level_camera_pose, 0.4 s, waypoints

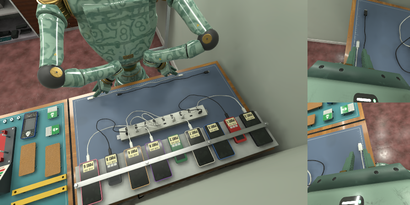R -345 778 482, -68 70 -22, -31 1 95, 27. L 121 776 628, 69 71 15, 20 1 -98, 18. Base. Camera 832, -1 88 47, 100 1 0
R414694371432570478469501595027 L530694407569571515520501402018 B500500500

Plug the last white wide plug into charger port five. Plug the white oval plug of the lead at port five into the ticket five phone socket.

R406704370432570479471501596023 L539704410568571521528501404019
